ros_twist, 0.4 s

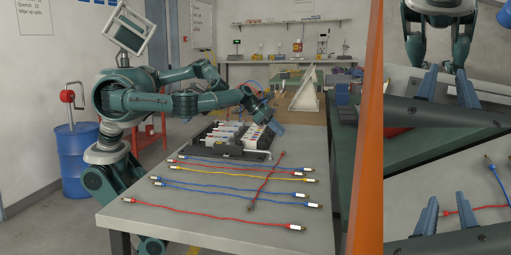R 685 -147 112, 71 -15 -69, -29 -95 -10, 28. L 298 -36 135, -70 17 -69, 24 97 -1, 28. Base. Camera 493 -1412 469, -12 96 -26, 99 12 -3

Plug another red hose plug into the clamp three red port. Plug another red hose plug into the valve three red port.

right_twist: {linear: {x: 0.012, y: -0.033, z: -0.007}, angular: {x: -0.25, y: -0.13, z: 0.18}}
right_gripper: {position: 0.028}
left_twist: {linear: {x: -0.019, y: -0.044, z: 0.004}, angular: {x: 0.04, y: 0.21, z: 0.01}}
left_gripper: {position: 0.028}
cmd_vel: {linear: {x: 0.000, y: 0.000}, angular: {z: 0.000}}
